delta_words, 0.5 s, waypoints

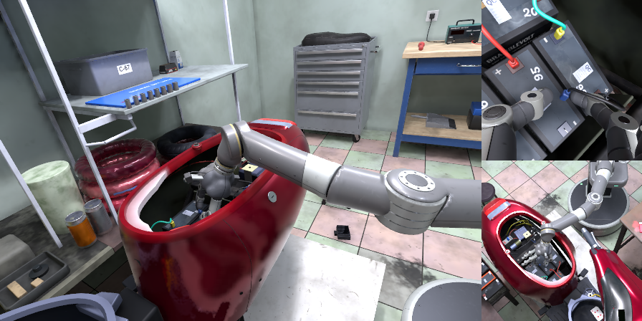R -180 510 662, -50 86 11, -30 -29 91, 23, tips 0 -24 175, 30 124 158, 0 22 178, -30 123 159. Camera 666, -5 47 88, 99 11 0

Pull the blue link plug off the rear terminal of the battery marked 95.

R right 18 up 6 away 11 open 3t500497501i500501500m500501500r500502498
